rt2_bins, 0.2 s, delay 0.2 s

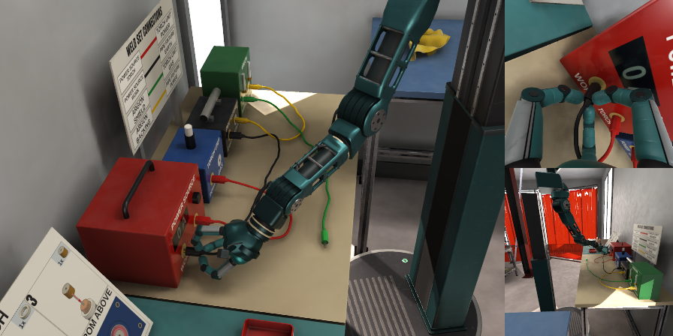R 627 265 49, 84 -27 -47, -3 -90 44, 15, tips 0 -18 135, 13 7 135, -13 7 135. Base. Camera 543 1099 943, -5 -78 -62, -99 10 -5

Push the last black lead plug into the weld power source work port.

0 133 126 128 128 128 128 255 128 128 128 128 128 128 128 128 128 128 128 128
